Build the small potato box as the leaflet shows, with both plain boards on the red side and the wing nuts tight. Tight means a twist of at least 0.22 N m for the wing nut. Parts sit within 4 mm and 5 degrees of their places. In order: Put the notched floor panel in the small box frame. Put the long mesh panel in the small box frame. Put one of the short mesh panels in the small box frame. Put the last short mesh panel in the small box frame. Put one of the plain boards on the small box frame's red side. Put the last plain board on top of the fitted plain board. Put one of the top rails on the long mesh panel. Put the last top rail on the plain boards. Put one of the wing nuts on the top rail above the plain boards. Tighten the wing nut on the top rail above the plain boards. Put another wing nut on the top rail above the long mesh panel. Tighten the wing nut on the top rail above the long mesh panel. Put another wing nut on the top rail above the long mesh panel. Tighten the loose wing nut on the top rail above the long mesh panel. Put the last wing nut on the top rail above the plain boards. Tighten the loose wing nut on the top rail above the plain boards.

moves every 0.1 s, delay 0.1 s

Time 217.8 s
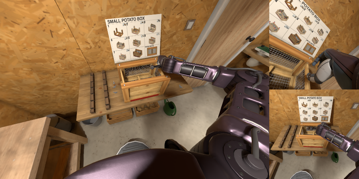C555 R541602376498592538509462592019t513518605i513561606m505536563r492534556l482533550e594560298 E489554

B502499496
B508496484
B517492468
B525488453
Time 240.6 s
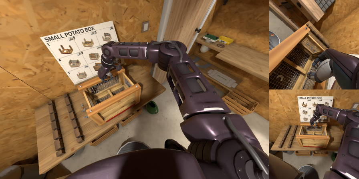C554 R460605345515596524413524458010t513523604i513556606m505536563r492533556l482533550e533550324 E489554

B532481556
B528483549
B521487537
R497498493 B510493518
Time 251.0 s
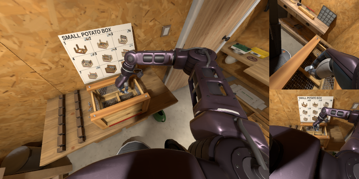C555 R488608325509600499414508450000t514532604i516545605m505537553r492535547l482535543e563555318 E489554

R505499498502495508500
hold
hold
hold
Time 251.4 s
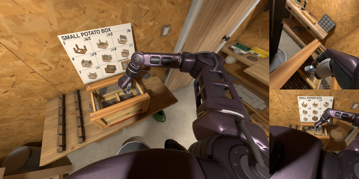C555 R489608324505600500415504448000t515532604i516545605m505537553r492536547l482535543e567557317 E489554

R500500498
B501497501
B502490505
B504479511
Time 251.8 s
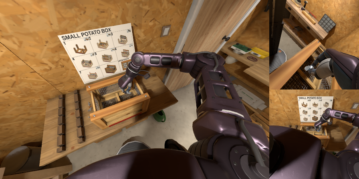C555 R489608324505600500415504448000t515532604i516545605m505537553r492536547l482535543e568557317 E489554

B507469516
B509460520
B511452524
B512448526
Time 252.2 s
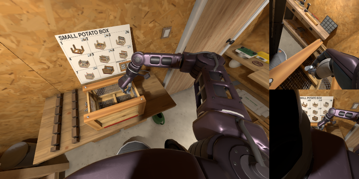C555 R489608324505600500415504448000t515532604i516545605m505537553r492536547l482535543e567557317 E489554

R500500500 B513445528
B513445528
B513447527
B511452524
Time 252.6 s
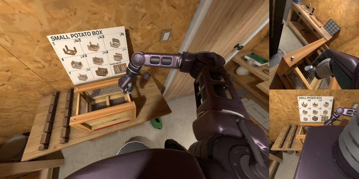C555 R489609324505600500415504448000t515532604i516545605m505537553r492536547l482535543e566557317 E489554

B509460520
B507468516
B505477512
B502489506
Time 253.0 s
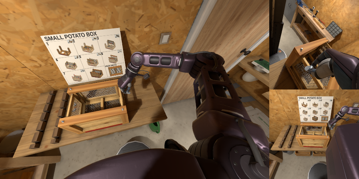C555 R488609324505600500415504448000t515532604i516545605m505537553r492536547l482535543e565557316 E489554

hold
hold
hold
hold
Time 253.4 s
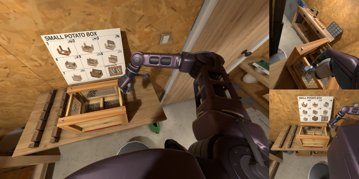C555 R489608324505600500415504448000t515532604i516545605m505537553r492536547l482535543e567557317 E489554

hold
hold
hold
R500501498500499500500
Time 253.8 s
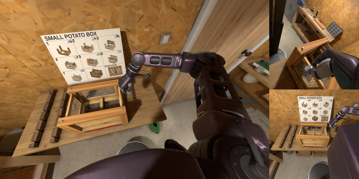C555 R489609324505600500415504447000t515532604i516545605m505537553r492536547l482535543e567557317 E489554

R510510498502494501500
R522522498504488501500
R531534498504483502500
R535544497504481502500
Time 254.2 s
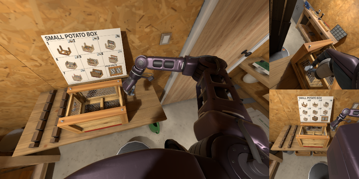C555 R498618324502600505425505434000t515532604i516545605m505537553r492536547l482535543e572562314 E489554

R532550497503482501500e511521490
R527554498501484501500e503522493
R522557499498487500500e495527495
R518557500497490499500e489528496
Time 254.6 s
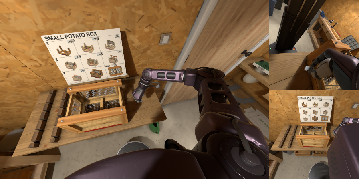C555 R511645324499600505444503417000t515532604i516545605m505537553r492536547l482535543e573573310 E489554

R515556500497492499500e484528497
R513552499497493499500
R509543499498495499500t504514495i500488495
R504532499499497499500
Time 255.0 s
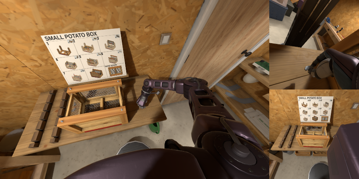C555 R516664324499600500451500413000t515532604i515545605m505537553r492536547l482535543e566585309 E489554

R501522499
R500514499
R500507499t500511496i501491497
Rt497506498i501494498
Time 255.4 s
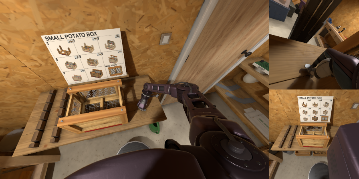C555 R517672324500600500452500412000t518533604i514546605m505537553r492536547l482535543e562590308 E489554

Rt496504498i501495498
Rm500500501r500500501l500500501
hold
R499500499t499506498r500499501
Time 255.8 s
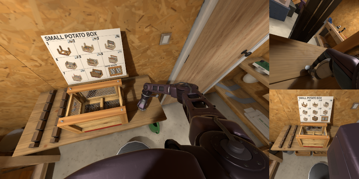C555 R517672324500600500452500412000t515532604i514546605m506537554r492536548l482535544e562590308 E489554

R499501499
hold
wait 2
Rt499503499i500497499
Rt500499500i500499500
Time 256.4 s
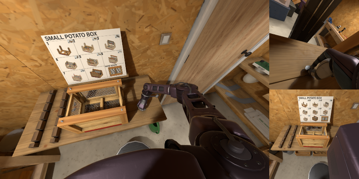C555 R517672324500600500452500412000t515532604i514546605m506537554r492535548l482535544e562590308 E489554

Rt500498500i500502500
Rt500496500i500504500
Rt499492500i499509500m500500502r500500502l500500501
Rt499492500i499510500m500498503r500499504l500499503
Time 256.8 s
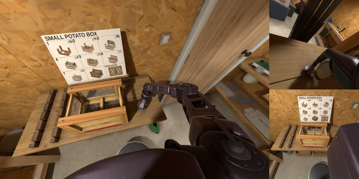C555 R517672324500600500452500412004t514527604i513550605m506537554r492535549l482535544e562590308 E489554

Rt499495500i499506500m500498504
Rm500499504r500500503l501499504
R499498500m500499503r500500502l501499502
R499497500t499500500m500500502l501499502
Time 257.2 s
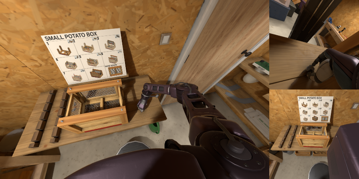C555 R517672324500600500452500412011t513522604i513556605m506535559r492535553l482534548e562590308 E489554

R499493499m500500502r500500502
R500488499l500500501
R500484499r500500501l500500501
R499483499m500501501r500499501
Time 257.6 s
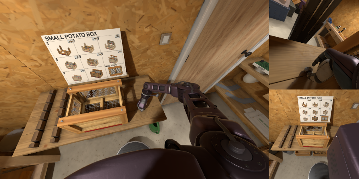C555 R517667324500600500452500412011t513522604i513556605m506535561r492534555l482533549e565587308 E489554

R499487499e506490503
R499494499
Rm500501501
hold
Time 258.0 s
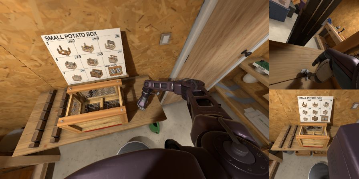C555 R517664324500600500452500412011t513522604i513556605m506536561r492534556l482533550e566584309 E489554

hold
R499496499498507498500t500502500i500498500
R499492500496516497500t501507499i501493499m500500499r500500498l500500499
R500494500495525496500t500502500i500498500m499500500r500501500l501500500
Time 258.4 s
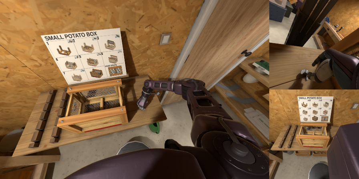C555 R517662324502600497442499418008t513524604i513554605m506537562r492533555l482533550e567584309 E489554

R502499500493532494500t500507498i501493498m500500499r500500499l500500499
R502501500491535493500t499497501i499503501m500500501r500500501l500500501e513499493
R502502501491536494500m500500501
R502503501492536494500
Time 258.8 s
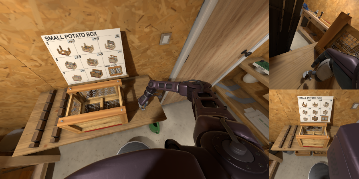C555 R518663324506598482409498458007t512526604i513553605m506537562r492534555l482533550e573584305 E489554

R503503501492536493500
R504503501491537493500e516495493
R503503500491537493500e515493494
R503502500492537493500
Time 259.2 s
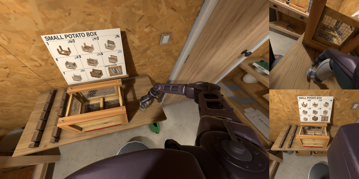C555 R519664324502594466401506512009t512524605i512555606m505537563r492534556l482533550e580582302 E489554

R503502500492536494500
R504503500491536494500e509487500
R504503500492534494500
R502502500493530495500
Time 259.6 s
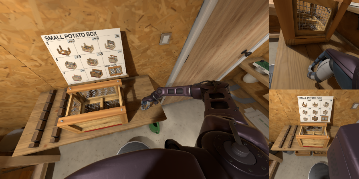C555 R521665325490590457422520559009t512524605i512555606m505537563r492534556l482533550e583577302 E489554

R502501500494525496500
R501500499495518496500e498491505
R500500499497512497500
R500500499499506499500
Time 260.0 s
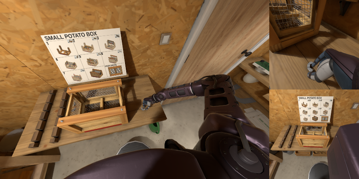C555 R522666324481587455444528578009t512524605i512555606m505537563r492534556l482533550e583572305 E489554

hold
hold
hold
R498507498500504499500e501509496
R498513498500506498500e501515493
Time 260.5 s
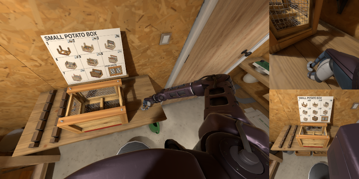C555 R522667324480587455446528579009t512524605i512555606m505537563r492534556l482533550e583574304 E489554

R499513498501505498500
R499509498
R499505499
R499502500500500500500
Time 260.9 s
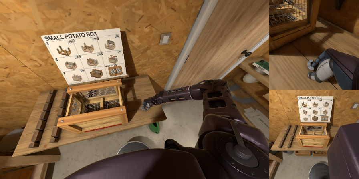C555 R521671324480588457450529582009t512524605i512555606m505537563r492534556l482533550e582578303 E489554

hold
hold
R500499499t501506500i501494500
R500498498
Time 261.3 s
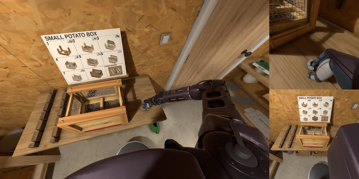C555 R522671324479588456450529582008t512525605i513554606m505537563r492534556l482533550e582578303 E489554

Ri501493500
Rt500505500i501494500
Rt500501499i500497499
Rt500506498i501494497m500500499r500500499l500500499
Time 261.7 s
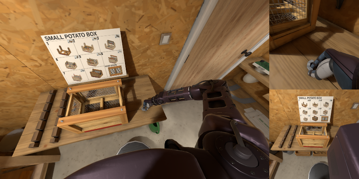C555 R522671324479588456450529582001t513529605i514548606m505537563r492534556l482533550e583578302 E489554

Rt501511496i502490495m500500497r500500497l500500498
Rl501500498
R499498500m500500497l501500498
R499496500t501507498i501494498m500500497r500500498l501501498
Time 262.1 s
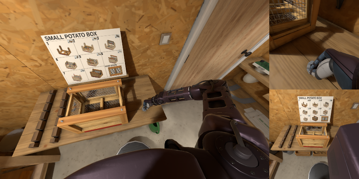C555 R522671324479588457450529582000t513534603i515543603m505537559r492534553l483533548e583578302 E489554

R499500499t500500501i499502502m500500503r500500503l500500502
Ri499501502
Rt499501501i499499501
Rt500503501i500497500
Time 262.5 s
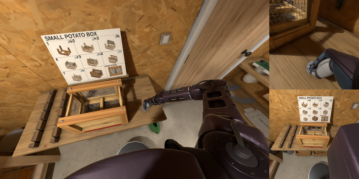C555 R522671324479588456450529582000t512533604i514544606m505537562r492534556l482533550e583578302 E489554

Rt500501500
R499499499t501507498i501492498m500500499r500500499l500500499
R499496499t501511496i502489496m500500497r500500497l500500498
R499493499t502514495i503486495
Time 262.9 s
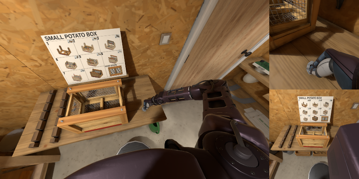C555 R522670324479588456450529582000t512534605i514542605m505537561r492534555l482533549e583577302 E489554

R499490499m500500497l501500498
R499487499t502513495m500500497r500500498l501500498
R499490499t501504499i500499500r500500498
Rt501503500i500501501m500500499r500501499l500501499
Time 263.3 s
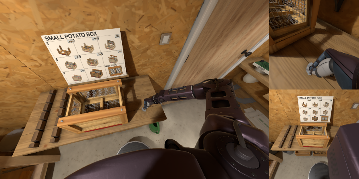C555 R522666324480588457450529582000t511534605i514542605m505537557r492534552l483533547e585575302 E489554

Rt501505499i500499500m500500502r500501501l500500501
Rt502514496i502489496m500500501r499501500l500501500
Rt502512496i502489496m500500499r499501499l500501499
Rt501509497i501492497
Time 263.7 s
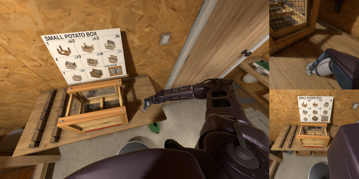C555 R522666324479588456450529582000t511535605i515542605m505537558r491535551l482534546e585575302 E489554

Rt502506498i501495498m500500499
R499499499t502502499i499500500m500500502r500499501l500500501
R499498499t502501500i500502501r500500501l501499502
R499496499t502496500i499508501m500500503r500499502
Rt501491499i498514501m500500503r500499503l500499502
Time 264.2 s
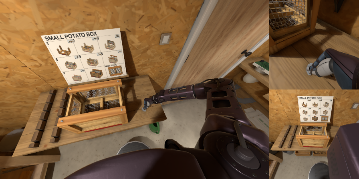C555 R522665324479588456450529582000t512533605i514544606m505537559r491534552l482534547e586575302 E489554

Rt501490499i499512500m500500503l500499502
Ri499510499r500500502
Rt500496500i500504498l500500501
Rl500500501
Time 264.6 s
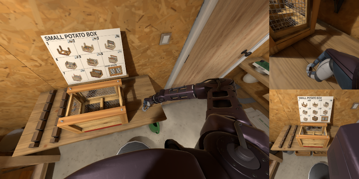C555 R522665324479588457450529582009t513524604i513555606m505537562r491534555l482533549e586574302 E489554

R499499499
hold
R498500499502495503500
R497502500504488507500e499502500
R496502502506484509500
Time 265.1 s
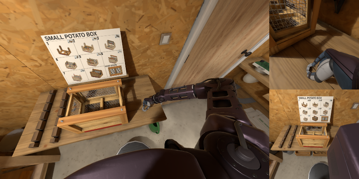C555 R521665324479588457442524578011t513523605i513556605m505537562r491534555l482533550e585575302 E489554

R495502503507482510500e506528481
R495502502507481511500e505534476
R497502501507480511500e499531480
R496503501508479512500
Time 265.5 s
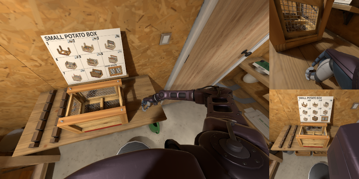C555 R519666326477588459422509562011t513523605i513556605m505537562r491534555l482533550e586587294 E489554

R495505502507481512500
R496508502505487508500
R498510501503493504500
R499510499
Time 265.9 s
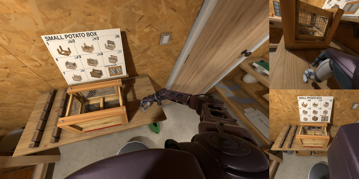C555 R518669327474588461410492542011t513523605i513556605m505537562r491534555l482533550e581595292 E489554

R499507499
hold
R499502499
hold
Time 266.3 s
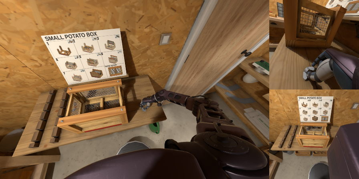C555 R518671327473588461409491541010t514523605i513556605m505537562r491534555l482533550e580597292 E489554

Rt498500500
hold
R499501498
R499500498t497499500
hold
R499499499
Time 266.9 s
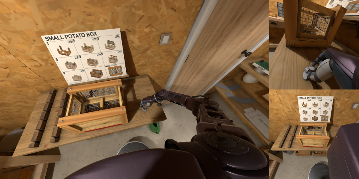C555 R518671327473588461409491541010t513523604i513556605m505537562r491534555l482533550e580596292 E489554

Rt498499500
R499500499
hold
Rt501500500
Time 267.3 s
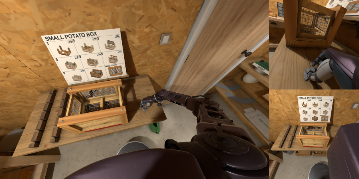C555 R518671327474588461409491541010t511523604i513556605m505537562r491534555l482533550e580596292 E489554

hold
hold
Rt500503500i500496500
Rt500504500i500495500
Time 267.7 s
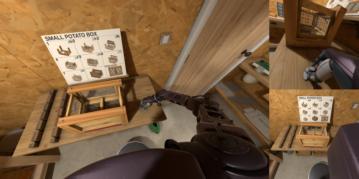C555 R518671327474588461409491541010t512523604i513555605m505537562r491534555l482533550e580596292 E489554

Rt500505500i500495500
Rt500504500i500494500
Rt500504500i501495500
Rt500504500i501494500
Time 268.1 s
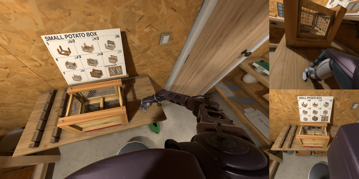C555 R518671327474588461409491541002t513528605i513549606m505537562r491534555l482533550e580596292 E489554

Rt500501500i500498499
Rt501505498i501493497m500500499l500500499
Rt501507497i501491496m500500497r500500497l501500498
Rt501508497
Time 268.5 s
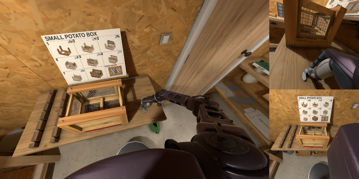C555 R518671327474588461409491541000t513529604i514547605m505537561r491534554l482533549e580596292 E489554

Rt501508498i501492498m500500497l501500498
Rm500500497r500500498l501500498
Rt501508498r500500498
Rm500500497r500500498l500500498
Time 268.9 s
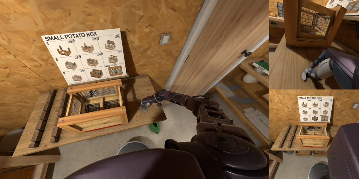C555 R518671327474588461409491541000t513530604i513547606m505537557r492534551l483533547e580596292 E489554

Rt501509497r500500498l500500498
R499499499i502491496m500500498r500500498
R499498499m500500498r500501498l500501498
R499496500m500500498
R499495500i501491497
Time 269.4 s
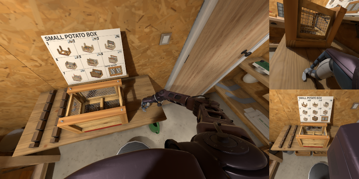C555 R518671326474588461409491541000t513530604i514546605m505537555r492534549l482533544e581596292 E489554

R499494499t501509497m500501498r500501499l500501499
R499494499i501494498m500501499
R499496500t499498501i499503501m500500504r500500503l500500503
R499502499t500501501i500500501m500499510r500499508l500499507
